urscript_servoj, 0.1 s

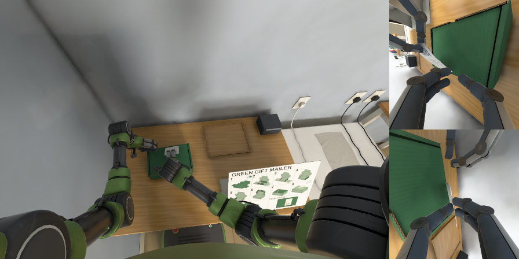R joints -50 -1 89 -11 -76 49, 470 75 166, 83 5 -56, 56 1 83, 0, tips 0 -8 145, 12 5 146, -12 7 146. L joints 7 11 75 4 -87 -99, 523 172 142, -2 -69 -72, 2 72 -69, 13, tips 0 16 145, 12 -14 146, -12 -14 146. Torso joints 833. Base. Camera 100 -5 1023, 51 -5 -86, -10 -99 0
servoj([-0.8646, -0.0134, 1.5463, -0.1965, -1.3221, 0.8472]) # right
rq_move(255) # right
set_thumb([0.000, -0.008, 0.145]) # right
set_index([0.012, 0.005, 0.146]) # right
set_middle([-0.012, 0.007, 0.146]) # right
servoj([0.1211, 0.1898, 1.3137, 0.0641, -1.5128, -1.7202]) # left
rq_move(229) # left
set_thumb([0.000, 0.016, 0.145]) # left
set_index([0.012, -0.014, 0.146]) # left
set_middle([-0.012, -0.014, 0.146]) # left
set_torso([0.833])
set_base([0.000, 0.000, 0.0000])

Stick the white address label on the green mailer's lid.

servoj([-0.8890, -0.0303, 1.4965, -0.2164, -1.2465, 0.8903]) # right
set_thumb([0.000, -0.004, 0.143]) # right
set_index([0.012, -0.002, 0.143]) # right
set_middle([-0.012, 0.003, 0.144]) # right
servoj([0.1211, 0.1890, 1.3152, 0.0642, -1.5133, -1.7203]) # left
rq_move(228) # left
set_index([0.012, -0.015, 0.146]) # left
set_middle([-0.012, -0.015, 0.146]) # left
set_base([0.000, 0.000, 0.0002])
